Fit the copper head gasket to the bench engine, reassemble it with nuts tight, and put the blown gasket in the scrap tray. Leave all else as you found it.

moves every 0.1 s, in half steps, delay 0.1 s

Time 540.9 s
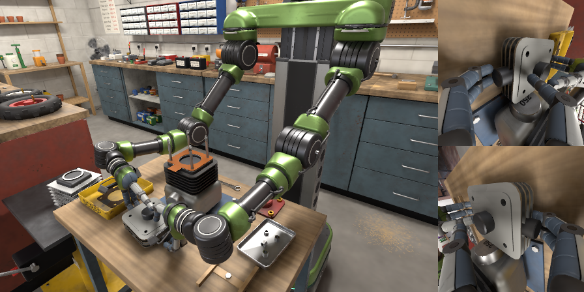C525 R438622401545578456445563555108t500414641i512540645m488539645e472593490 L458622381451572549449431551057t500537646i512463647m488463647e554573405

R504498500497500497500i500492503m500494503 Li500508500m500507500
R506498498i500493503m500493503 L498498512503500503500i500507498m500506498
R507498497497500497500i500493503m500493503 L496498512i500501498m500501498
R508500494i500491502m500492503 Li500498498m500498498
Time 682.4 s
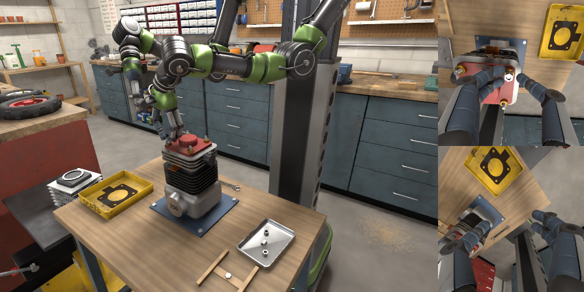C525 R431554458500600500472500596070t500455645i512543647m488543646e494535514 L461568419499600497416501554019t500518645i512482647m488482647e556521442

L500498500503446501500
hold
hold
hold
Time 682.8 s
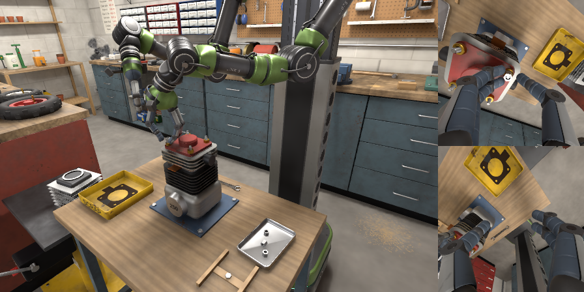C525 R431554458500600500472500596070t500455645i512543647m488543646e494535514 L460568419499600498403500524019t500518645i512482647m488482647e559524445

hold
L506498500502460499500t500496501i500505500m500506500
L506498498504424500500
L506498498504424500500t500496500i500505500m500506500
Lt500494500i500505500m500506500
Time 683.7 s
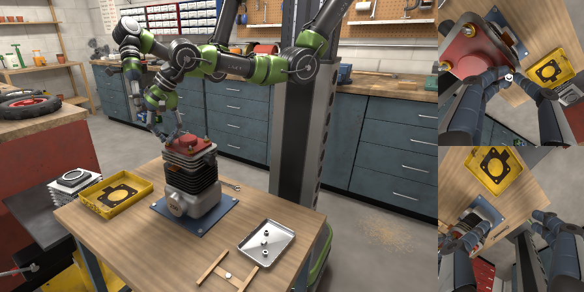C525 R431554458500600500472500596070t500455645i512543647m488543646e494535514 L461568418500600500401500488004t500511646i512489647m488491648e560525447

L504500505494628500500t500488494i500509496m500508496
L504498505494642502500t500487493i500510496m500508496
L506496504495648504500
L506496504497648508500
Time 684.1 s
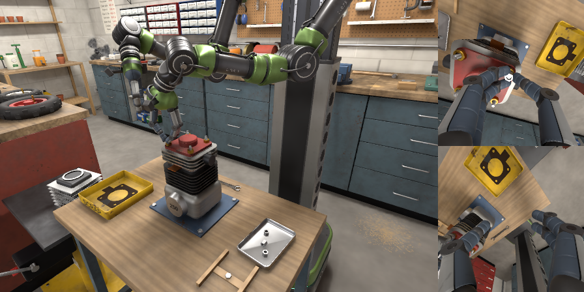C525 R431554458500600500472500596070t500455645i512543647m488543646e494535514 L461568419500600496411501545000t500510645i512491646m488494646e557522443

L508496503499648507500
L509496501499648509500
L508496499501650508500
L507496497503642507500
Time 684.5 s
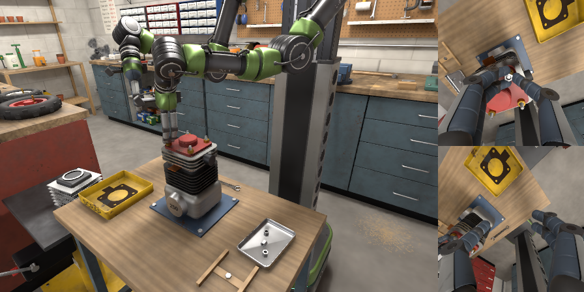C525 R431554458500600500472500596070t500455645i512543647m488543646e494535514 L461568419493600497472501596000t500509644i512490646m488494645e550515438

L506494500503604503500
L504494500503558501500t500488495m500504499
hold
hold
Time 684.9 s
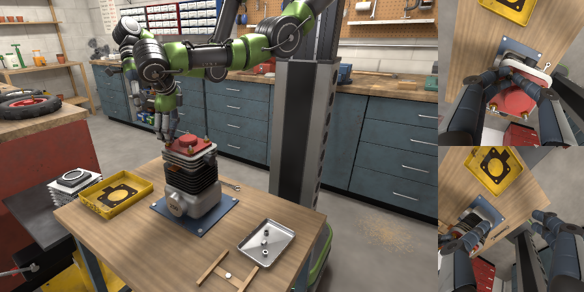C525 R431554458500600500472500596070t500455645i512543647m488543646e494535514 L462568419490599503535500594000t500510645i512490646m488494645e541504434

hold
hold
L503496501501498502500t500494498i500505498m500503499
L503496501501494502500t500501500i500501500m500501500
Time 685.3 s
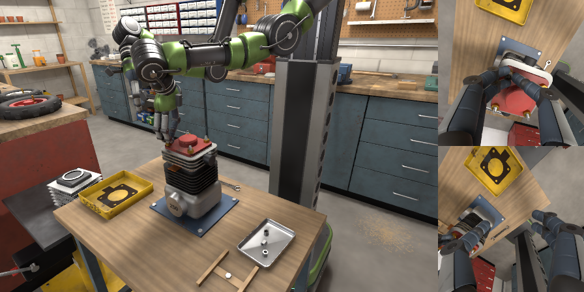C525 R431554458500600500472500596070t500455645i512543647m488543646e494535514 L462568419491600504538500593000t500509645i512490647m488494646e540503434

L501496502500482500500t500502500i500499500m500499500
L501498502499466498500t500502500i500497500m500497500
L499498503498432496500t500503500i500496500m500496500
L500500504498398496500t500506500i500493500m500491500
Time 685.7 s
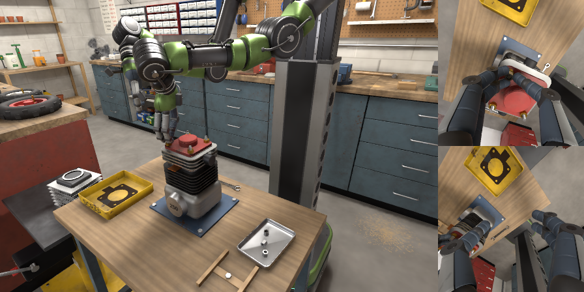C525 R431554458500600500472500596070t500455645i512543647m488543646e494535514 L462568419491600502527500596005t500512645i512488647m488491646e542504434

L500498504500374496500t500506500i500495500m500490500
L500498504502364495500m500491500
L501498502505362496500m500496500
L500498500505360496500m500500501
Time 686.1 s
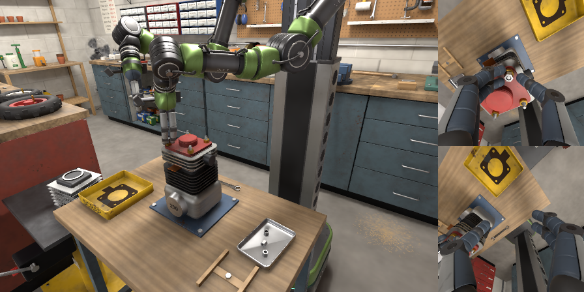C525 R431554458500600500472500596070t500455645i512543647m488543646e494535514 L461568419495600496460501592019t500518645i512482647m488481646e550515438

L499498498506360498500
L499498498506368500500
L499498498505404502500
L500498500
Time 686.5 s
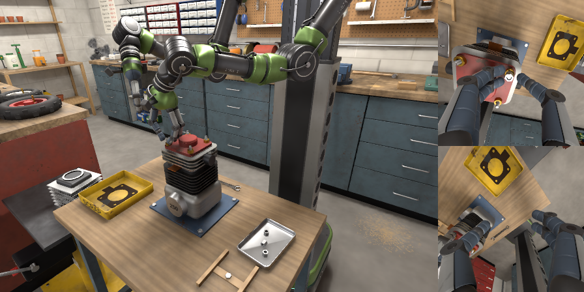C525 R431554458500600500472500596070t500455645i512543647m488543646e494535514 L461568419500600497408501538019t500518645i512482647m488482647e557522443

L501498502501480502500
hold
hold
hold
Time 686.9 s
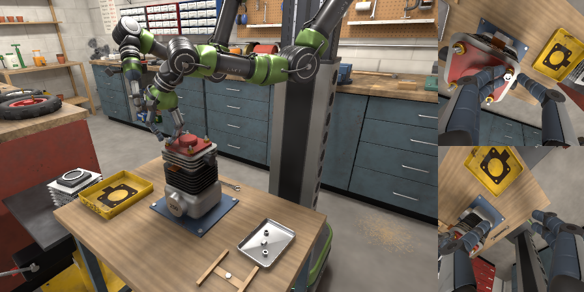C525 R431554458500600500472500596070t500455645i512543647m488543646e494535514 L460568419499600498403499524019t500518645i512482647m488482647e559524445

L506498498502458499500t500495500i500506499m500506499
L506500498504424498500
L506498498504424498500t500495500i500506500m500506500
L502498499503454501500t500495500i500505500m500505500
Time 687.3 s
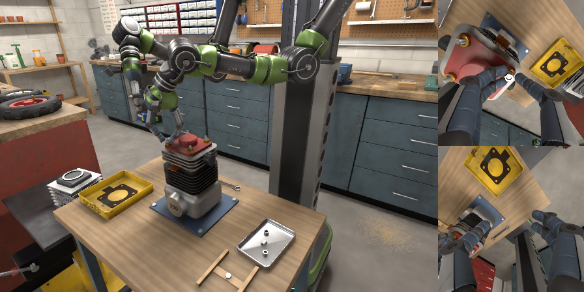C525 R431554458500600500472500596070t500455645i512543647m488543646e494535514 L461568418500600499400500500010t500514645i512487646m488487646e559524446

Lt500495500i500505500m500505500
L502500499500506500500t500495500i500501500m500506500
L503500503497546499500t500501500m500506500
L503500503496588500500t500497499i500504499m500502499
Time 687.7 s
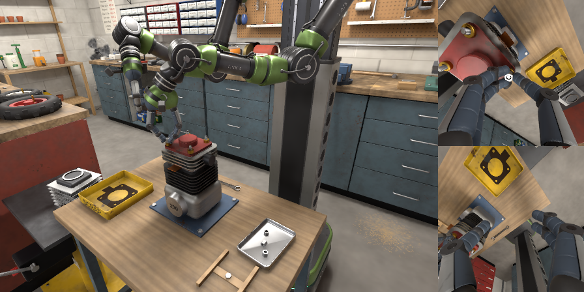C525 R431554458500600500472500596070t500455645i512543647m488543646e494535514 L460568418500600500401500489003t500511646i512489647m488491647e560525447

L504500505494620500500t500492496i500508497m500504497
L504498505494634502500t500486494i500511496m500505497
L504498505496638506500t500486493i500512495m500506497
L506496504496638506500
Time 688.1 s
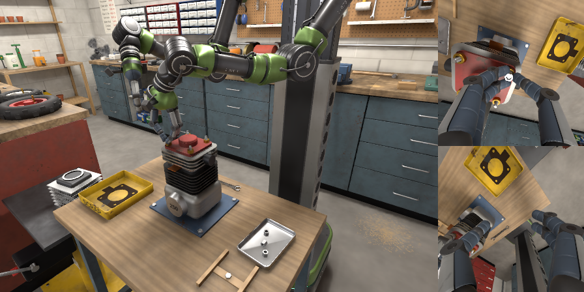C525 R431554458500600500472500596070t500455645i512543647m488543646e494535514 L461568419500600496414502550001t500510645i512490647m488494646e557522444

L507496501499640507500
L509496501499632507500t500488495
L506496500502596506500
L504496500502554504500i500512495m500505498
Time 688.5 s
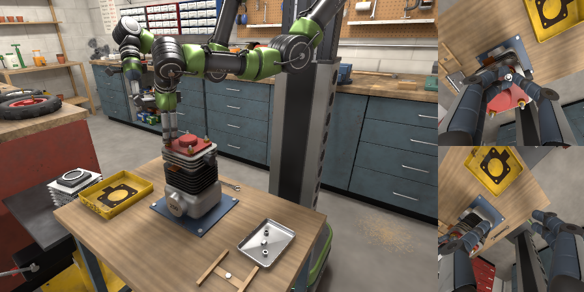C525 R431554458500600500472500596070t500455645i512543647m488543646e494535514 L461568419493600497472501596000t500509645i512489647m488497645e551516439

hold
L502496499
hold
hold
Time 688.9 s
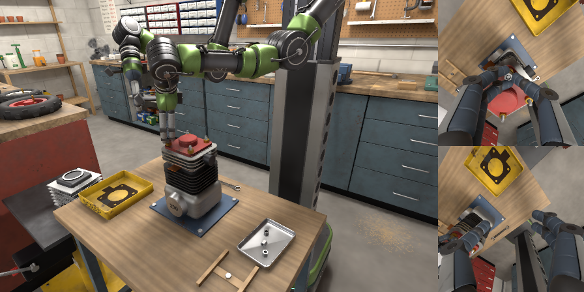C525 R431554458500600500472500596070t500455645i512543647m488543646e494535514 L462568419492600499487500599000t500508644i512489647m488497645e548513437

L502498499499498498500t500491496i500510496m500502499
L500498500499492498500t500499498i500504497m500495500
L500498500501480497500t500507501i500496499m500488502
L500498500501466497500t500510501i500494500m500486502
L497496499501436497500t500510501i500494500m500485503
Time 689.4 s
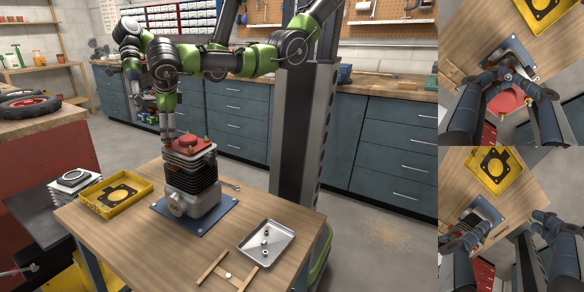C525 R431554458500600500472500596070t500455645i512543647m488543646e494535514 L462568420493600499484500599001t500510644i512487646m488495644e548513437

L497496497501408497500t500505501i500495500m500485503
L499498498503386497500i500498500m500492501
L500498500503378497500i500500501m500499500
L500498500506376498500i500501500m500502500
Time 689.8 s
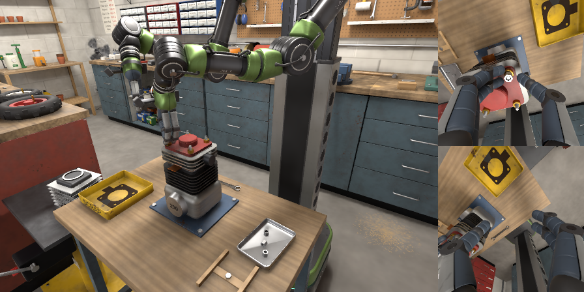C525 R431554458500600500472500596070t500455645i512543647m488543646e494535514 L461568419496600497443500583021t500519646i512481647m488480647e553518440

L499496498504382498500m500503500
L499498498504414500500
hold
L503498501501482502500
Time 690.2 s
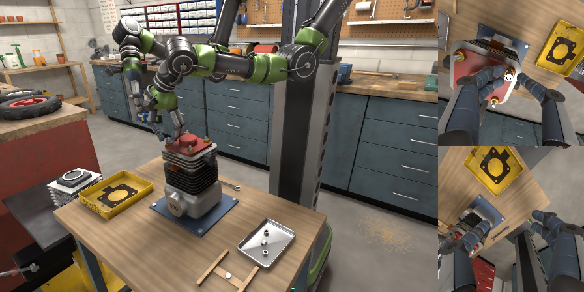C525 R431554458500600500472500596070t500455645i512543647m488543646e494535514 L460568419500600498405501531020t500519646i512482647m488482647e558523444

hold
L504498500
hold
L503484501t500501500i500499500m500499500
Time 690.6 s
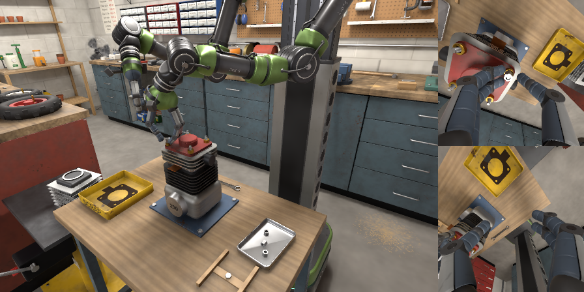C525 R431554458500600500472500596070t500455645i512543647m488543646e494535514 L460568419499600498403500524019t500519646i512482647m488482647e559524445

L503460501
L518442492500496500500
L548438475500486500500
L582452457500474500500
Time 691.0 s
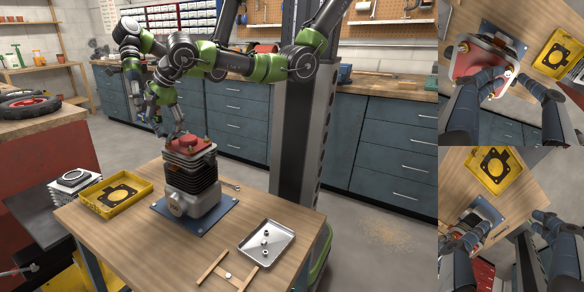C525 R431554458500600500472500596070t500455645i512543647m488543646e494535514 L461563419499600498403500523021t500520646i512482647m488482647e558523445

L605468445502466499500
L617484438502462499500
L621496436502460499500
L621508436501460497500
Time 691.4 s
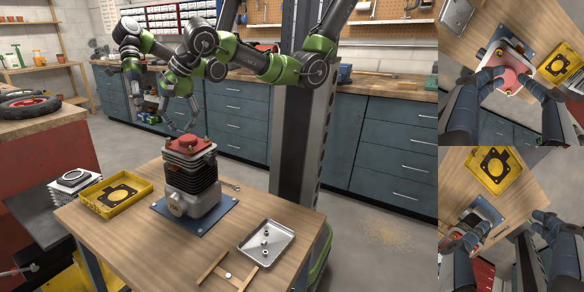C525 R431554458500600500472500596070t500455645i512543647m488543646e494535514 L475557411499600499400499507021t500520646i512481647m488481647e568529444

L619520437499460498500
L613538439499462498500
L608556442500464500500
L599574448500468500500
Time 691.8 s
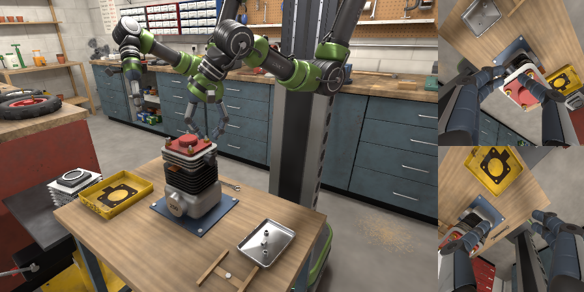C525 R431554458500600500472500596070t500455645i512543647m488543646e494535514 L494560401500600499401500485021t500520646i512481647m488481647e581535446

L589590454500472500500
L576602459500474500500
L568612465500478500500
L562616467500480500500
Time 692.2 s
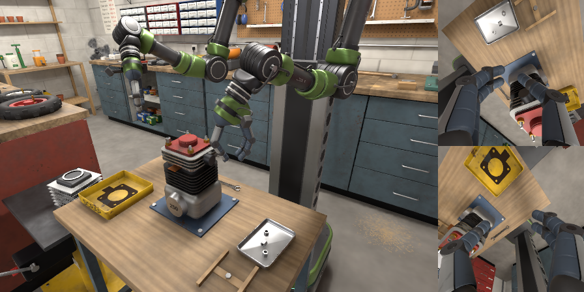C525 R431554458500600500472500596070t500455645i512543647m488543646e494535514 L509573393500600499405500468021t500520646i512481647m488481647e592539450

L559618471500480500500
L559618471500480500500
L559618471500480500500
L557616472498482501500
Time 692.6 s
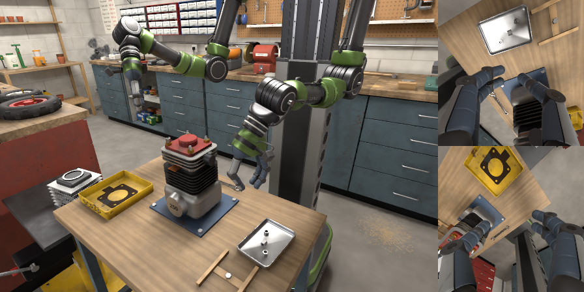C525 R431554458500600500472500596070t500455645i512543647m488543646e494535514 L519593388500600500410500457021t500520646i512481647m488481647e599540453

L556614472498482501500
L545604477498486501500
L532588484
L518562492
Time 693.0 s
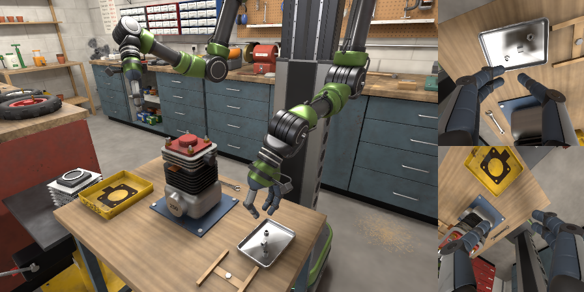C525 R431554458500600500472500596070t500455645i512543647m488543646e494535514 L527611383500600500414500448021t500520646i512481647m488481647e601540454

L507534497500498500500
hold
L501502502
hold
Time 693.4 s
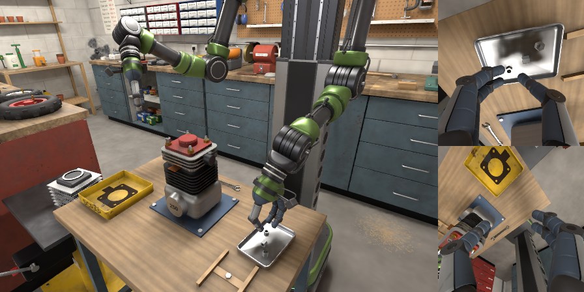C525 R431554458500600500472500596070t500455645i512543647m488543646e494535514 L529620382500600500415500447021t500520646i512481647m488481647e601540453

hold
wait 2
L500498500
L498498501
hold
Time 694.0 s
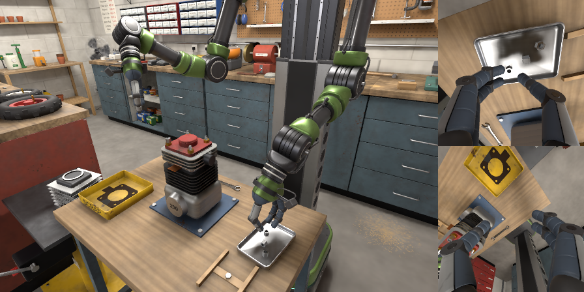C525 R431554458500600500472500596070t500455645i512543647m488543646e494535514 L529620382500600500415500447021t500520646i512481647m488481647e601540453

hold
hold
L503514501
L501530502
L501536502
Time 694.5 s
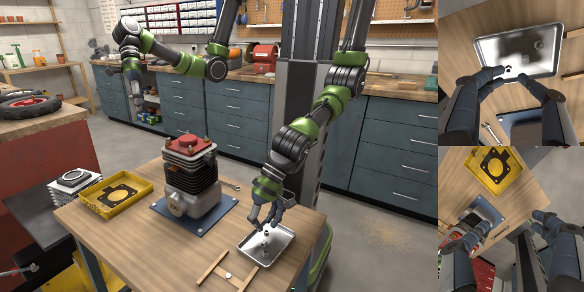C525 R431554458500600500472500596070t500455645i512543647m488543646e494535514 L529620382500600500415500447021t500520646i512481647m488481647e600540453

L501532502
hold
L503510501
hold
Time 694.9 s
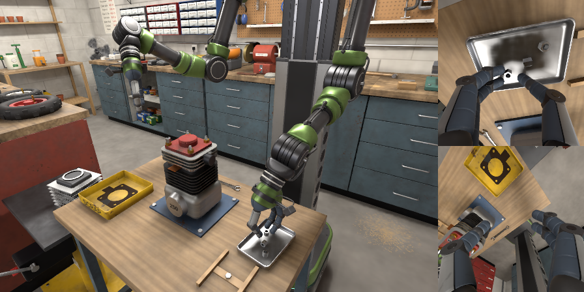C525 R431554458500600500472500596070t500455645i512543647m488543646e494535514 L529625382500600500415500447021t500520646i512481647m488481647e599540451

hold
L502498499
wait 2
L503500501t500494500i500505500m500506500
hold
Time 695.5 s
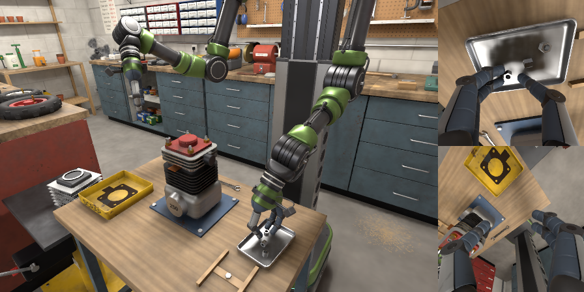C525 R431554458500600500472500596070t500455645i512543647m488543646e494535514 L529626382500600500415500447021t500520646i512481647m488481647e599540451

L504502500t500494500i500505500m500506500
Lt500494500i500505500m500506500
Lt500494500i500505500m500506500
Lt500494500i500505500m500506500
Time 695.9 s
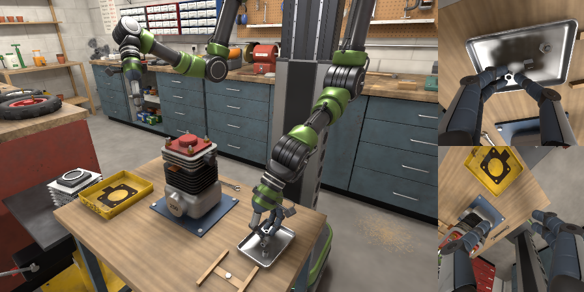C525 R431554458500600500472500596070t500455645i512543647m488543646e494535514 L529626382500600500415500447008t500513646i512487647m488488647e599540451

Lt500499499i500501499m500506499
Lt500496497i500503498m500503498
Lt500492496i500505497m500505497
Lt500491496i500506498
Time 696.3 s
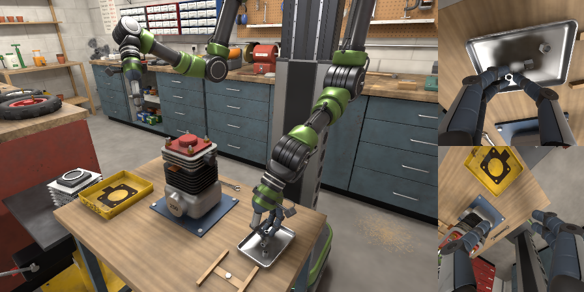C525 R431554458500600500472500596070t500455645i512543647m488543646e494535514 L529626382500600500415500447003t500511646i512489646m488492647e599540451

Lm500505498
Lt500493497
hold
hold
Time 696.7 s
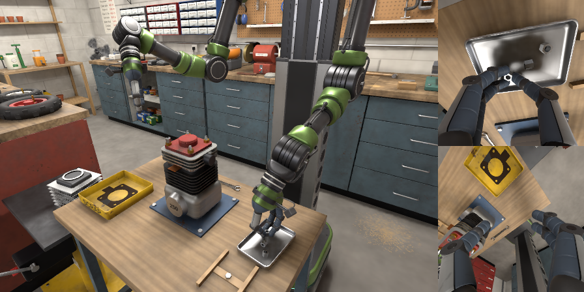C525 R431554458500600500472500596070t500455645i512543647m488543646e494535514 L529626382500600500415500447001t500509645i512489646m488492647e599540451

L501480502
L501464502
L501462502
hold
hold
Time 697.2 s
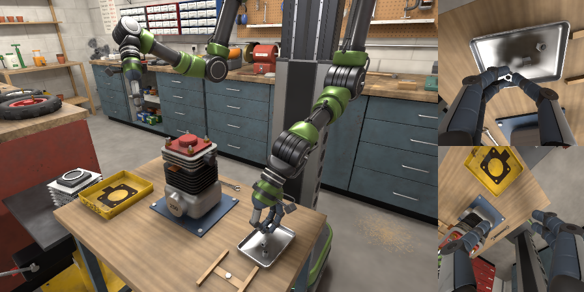C525 R431554458500600500472500596070t500455645i512543647m488543646e494535514 L529622382500600500415500447001t500509645i512489646m488492647e600540452

hold
hold
L502498499
R503488501e497488499 L503490501e499490498
R503472501e497472499 L503472501e499474498
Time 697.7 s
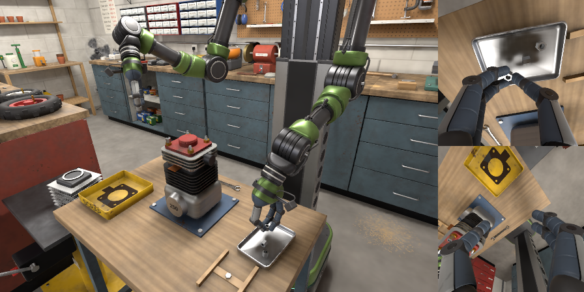C525 R431554458500600500472500596070t500455645i512543647m488543646e494535514 L529621382500600500415500447001t500509645i512489646m488492647e600540452

R503452501e497456497 L503452501e500458500
R503438501e494446496 L503436501e501448502
R503434501e494442496 L503434501e500446500
R503438501e495442498 L501438502e500444500
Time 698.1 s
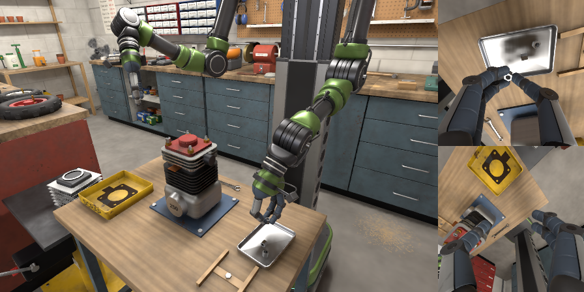C525 R431547458500600500472500596070t500455645i512543647m488543646e494530514 L529614382500600500415500447001t500509645i512489646m488492647e601535453

R503442501e497444497 L500442500e497444499
R503446501e497444499 L500448500e497444497
R501458502e503446501 L502458499e496444495
L503476501
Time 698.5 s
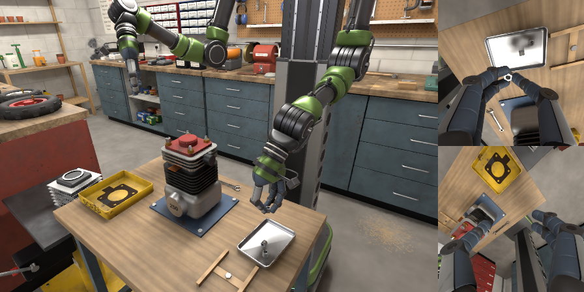C525 R431537458500600500472500596070t500455645i512543647m488543646e493521514 L529604382500600500415500447001t500509645i512489646m488492647e601526453

Lt500494498i500507497m500506497
hold
hold
L486478514498504501500
